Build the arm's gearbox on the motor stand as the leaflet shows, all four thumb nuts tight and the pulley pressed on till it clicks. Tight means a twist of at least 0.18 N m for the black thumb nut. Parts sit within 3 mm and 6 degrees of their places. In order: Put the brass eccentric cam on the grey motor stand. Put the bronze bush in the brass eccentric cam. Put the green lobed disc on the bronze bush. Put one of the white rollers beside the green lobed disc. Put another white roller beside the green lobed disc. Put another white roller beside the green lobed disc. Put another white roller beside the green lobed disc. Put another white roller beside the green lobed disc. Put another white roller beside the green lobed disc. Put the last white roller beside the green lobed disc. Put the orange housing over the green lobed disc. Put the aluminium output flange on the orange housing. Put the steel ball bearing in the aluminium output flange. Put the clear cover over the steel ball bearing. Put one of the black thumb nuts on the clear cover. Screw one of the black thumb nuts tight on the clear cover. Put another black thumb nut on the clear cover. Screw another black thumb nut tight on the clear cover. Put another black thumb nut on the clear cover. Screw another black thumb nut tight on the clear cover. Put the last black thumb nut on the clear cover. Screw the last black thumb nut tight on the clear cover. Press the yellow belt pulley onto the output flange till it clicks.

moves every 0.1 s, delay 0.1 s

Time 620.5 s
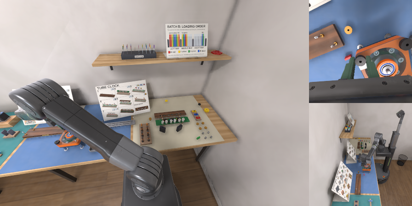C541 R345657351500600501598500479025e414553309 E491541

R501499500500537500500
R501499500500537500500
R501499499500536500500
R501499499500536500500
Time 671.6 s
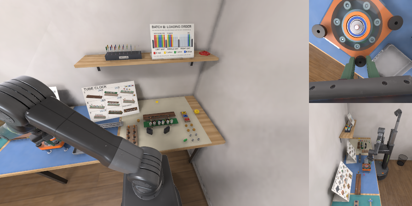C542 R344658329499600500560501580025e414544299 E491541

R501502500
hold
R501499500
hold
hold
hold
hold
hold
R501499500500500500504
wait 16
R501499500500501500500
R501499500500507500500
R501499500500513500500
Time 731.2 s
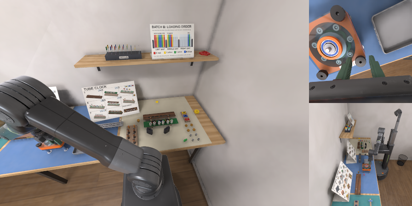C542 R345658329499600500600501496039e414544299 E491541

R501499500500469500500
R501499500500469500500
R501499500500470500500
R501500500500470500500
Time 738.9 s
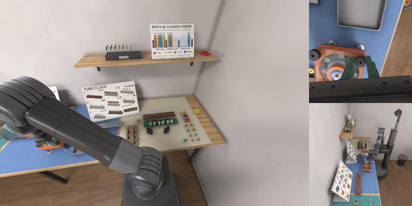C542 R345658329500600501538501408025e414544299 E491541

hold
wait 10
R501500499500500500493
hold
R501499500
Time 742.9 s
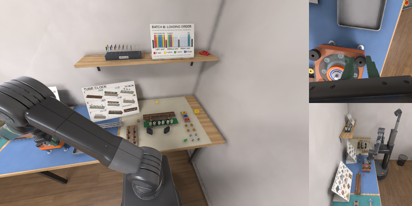C542 R345658329500600501538501408025e414544299 E491541

hold
hold
hold
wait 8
R501499500500497500500
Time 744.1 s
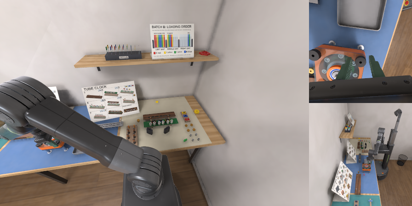C542 R345658329500600501538501408039e414544299 E491541

R501499500500486500500
R501500500500475500500
R501500499500470500500
R501499499500469500500
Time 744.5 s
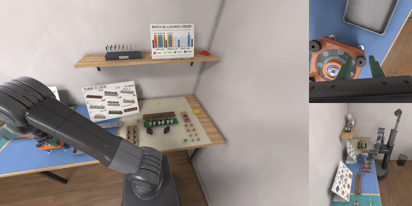C542 R345658329500600501566501425039e413544299 E491541

R501499500500470500500
R501499500500470500500
R501499500500470500500
R501499500500470500500
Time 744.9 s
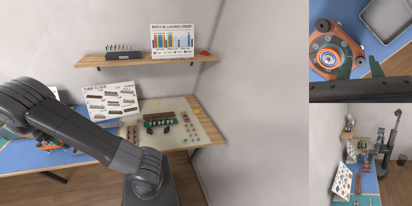C542 R345658329500600501592501462039e414544299 E491541

R501499500500470500500
R501499500500470500500
R501499500500470500500
R501500500500469500500
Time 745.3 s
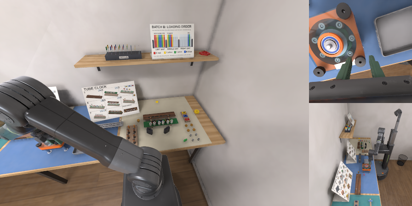C542 R345658329499600501600501507039e414544299 E491541

R501500500500469500500
R501499500500470500500
R501499500500470500500
R501499500500470500500
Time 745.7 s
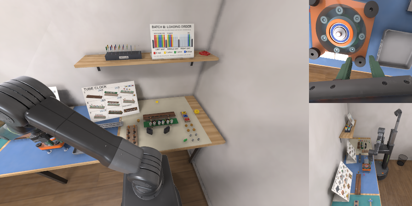C542 R345658329499600501586500552039e414544299 E491541

R501499499500470500500
R501499499500470500500
R501499500500470500500
R501500500500470500500
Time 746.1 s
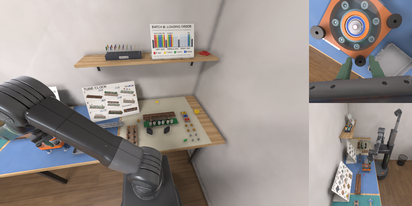C542 R345658329499600500554500584039e414544299 E491541

R501500500500470500500
R500499500500469500500
R500499500500469500500
R501499500501470500500
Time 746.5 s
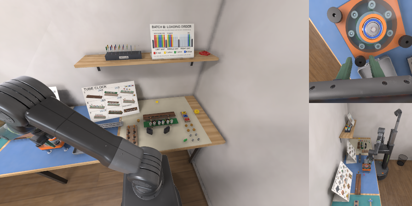C542 R344658329499600500509500600039e414544299 E491541

R501499500501470500500
R501499500500470500500
R501500500500473500500
R502500500500484500500
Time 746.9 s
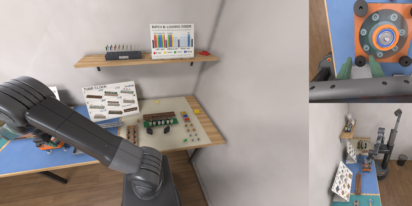C542 R344658329499600500466500594039e414544299 E491541

R501499499
hold
hold
R502499500500500500500
hold
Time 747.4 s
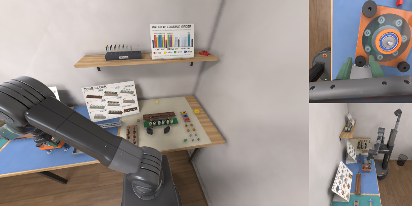C542 R344658329500600500462500592039e414544299 E491541

hold
R501500500500500500493
hold
hold
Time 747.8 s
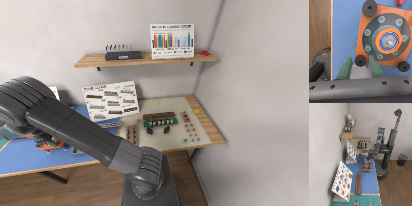C542 R345658329500600500461500592039e414544299 E491541

R501499500500500500504
R501499500500500500504
R501499499500500500504
hold
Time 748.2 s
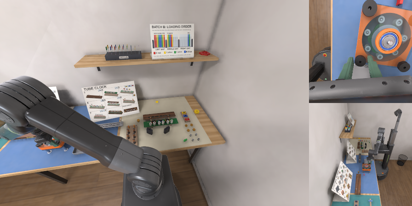C542 R345658329500600500461500592033e414544299 E491541

R501499500500500500504
R501499500500500500504
R501499500500500500504
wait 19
R501499500500502500500
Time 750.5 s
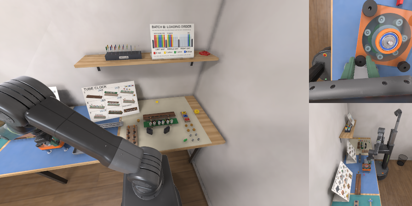C542 R344658329500600500461500592025e414544299 E491541

R501499500500507500500
R501499500500512500500
R501499500500515500500
R501499500500516500500
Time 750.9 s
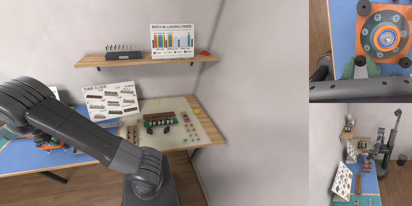C542 R344658329500600500477500597025e414544299 E491541

R501499500500515500500
R501499500500515500500
R501499500500515501500
R501499500500515501500
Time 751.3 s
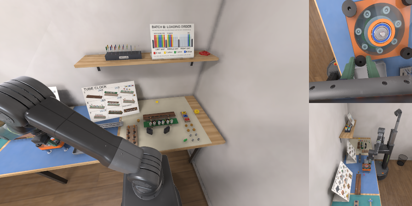C542 R345658329500600500500500600025e414544299 E491541

R501499500500515500500
R501499500500515500500
R501499500500515500500
R501499500500515500500
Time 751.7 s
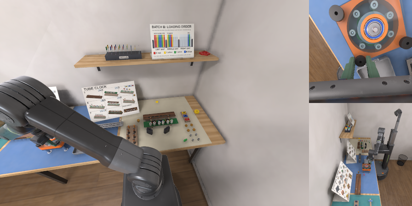C542 R345658329500600500523500597025e414544299 E491541

R501499500500515500500
R501499500500515500500
R501499500500515500500
R501499500500515500500
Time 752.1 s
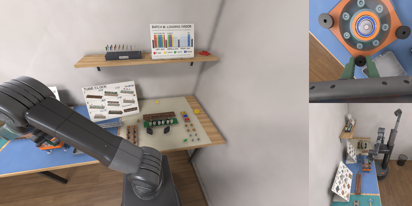C542 R345658329500600500545500589025e414544299 E491541

R501499500500515500500
R501499500500514500500
R501499500500508500500
hold
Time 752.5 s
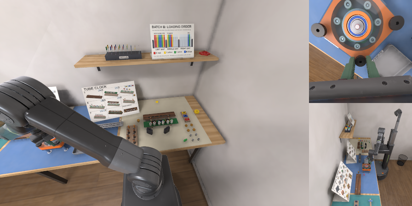C542 R345658329500600500560500580025e414544299 E491541

hold
R501499500500504500500
R501499500500517501500
R501499500500530501500
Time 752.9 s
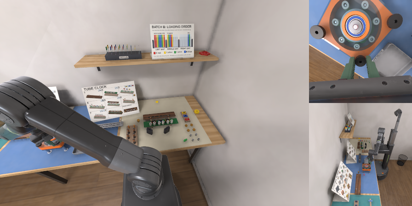C542 R345658329499600500569500572025e414544299 E491541

R501499500500536500500
R501499500500537500500
R501499500500536500500
R501499500500536500500
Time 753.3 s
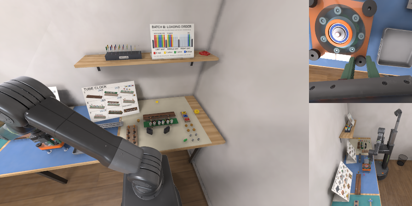C542 R345658329500600501597500525025e414544299 E491541

R501499500500537500500
R501499500500537500500
R501499500500536500500
R501499500500536500500
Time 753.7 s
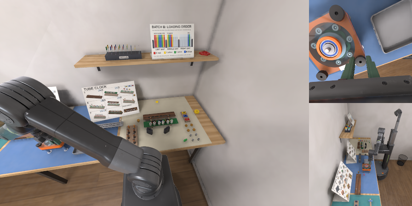C542 R345658329500600501595500470025e413545299 E491541

R501499500500536501500
R501499500500537501500
R501499500500537500500
R501499500500536500500
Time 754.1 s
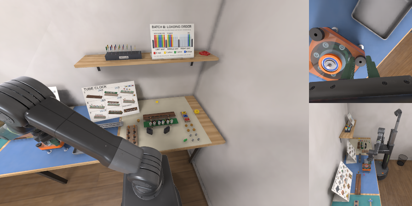C542 R345658329500600501565501424025e414545299 E491541

R501499500500533500500
R501499500500520500500
hold
hold
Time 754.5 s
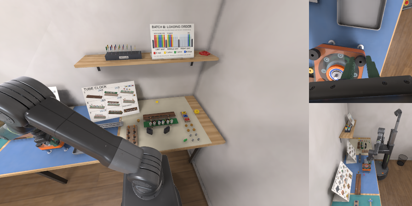C542 R345658329500600501538501408025e413545299 E491541

R501499500500500500514
hold
hold
hold
hold
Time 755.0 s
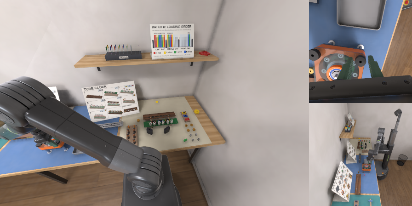C542 R345658329500600501538501408039e413545299 E491541

hold
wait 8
R501499500500497500500
R501499500500486500500
R501500500500475500500
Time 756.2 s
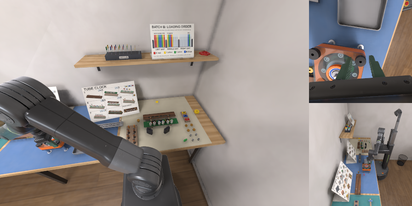C542 R345658329500600501547500412039e413545299 E491541

R501500500500470500500
R502499500500469500500
R502499499500470500500
R501499500500470500500
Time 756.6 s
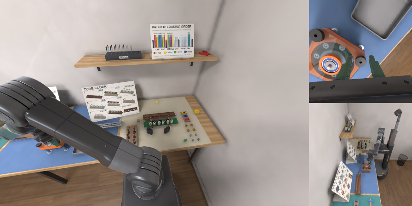C542 R345658329500600501581500441039e414545299 E491541

R501499500500470500500
R501499500500470500500
R501499500500470500500
R501499500500470500500
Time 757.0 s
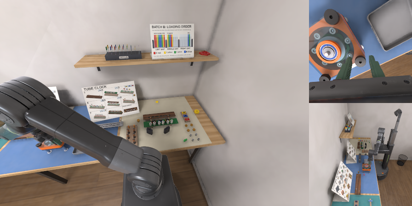C542 R345658329500600501599500484039e413545299 E491541

R501500500500470500500
R501500500500469500500
R501499500500469500500
R501499500500470500500
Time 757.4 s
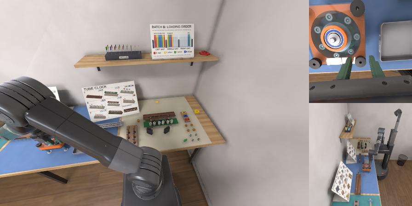C542 R345658329500600501597500525039e413545299 E491541

R501499500500470500500
R501499500500470500500
R501499500500470500500
R501499500500470500500
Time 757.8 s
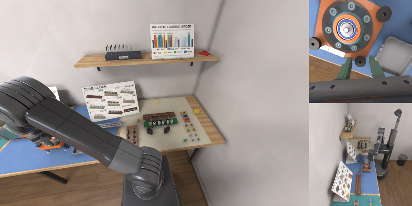C542 R344658329500600500572500570039e414544299 E491541

R501499500500470500500
R501499500500470500500
R501500499500470500500
R501500499500469500500
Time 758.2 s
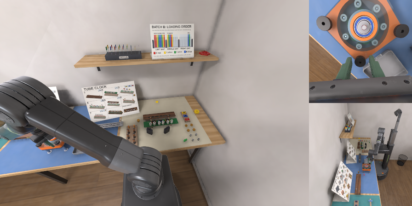C542 R344658329500600500533500594039e414544299 E491541

R501499499501469500500
R501499500501470500500
R501499500500470500500
R501499501500470500500
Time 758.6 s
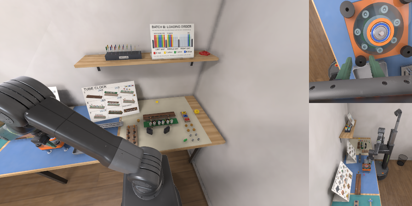C542 R344658329500600500487500599039e414544299 E491541

R501499500500473500500
R501499500500484500500
hold
hold
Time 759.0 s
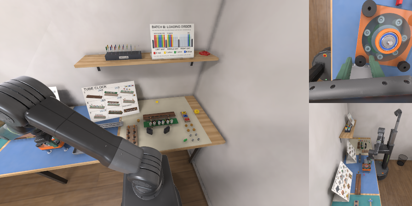C542 R344658329500600500462500592039e414544299 E491541

R500500499
R500500499500500500500
hold
hold
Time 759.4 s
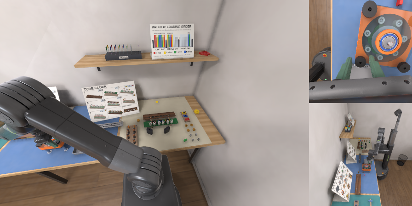C542 R344658329500600500462500592039e414544299 E491541

R502499500500500500493
hold
R501499500
hold
R501499500500500500493
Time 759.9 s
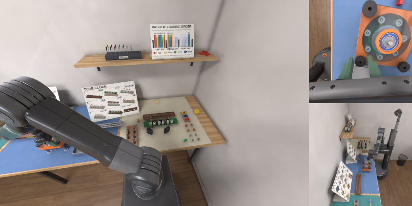C542 R344658329500600500462500592032e414544299 E491541

hold
R501499500500500500493
hold
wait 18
R501499500500504500500
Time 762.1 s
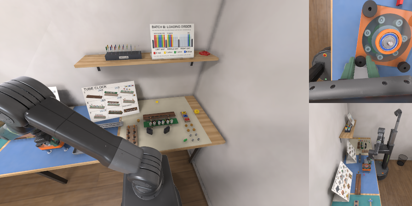C542 R344658329500600500462500592025e414544299 E491541

R501499500500518500500
R501499500500532500500
R501499500500538500500
R501499500500539500500
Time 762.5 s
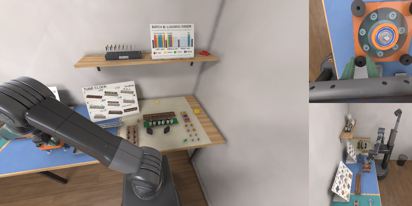C542 R344658329500600500494500600025e413545299 E491541

R501499500500539501500
R501499500500539501500
R501499500500540500500
R501499500500540500500
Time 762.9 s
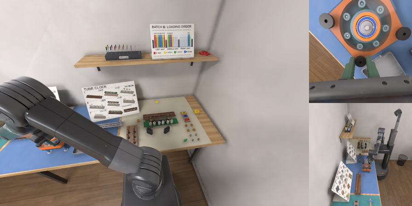C542 R344658329500600500552500586025e413545299 E491541

R501499500500539500500
R501499500500539500500
R501499500500539500500
R501499499500537500504
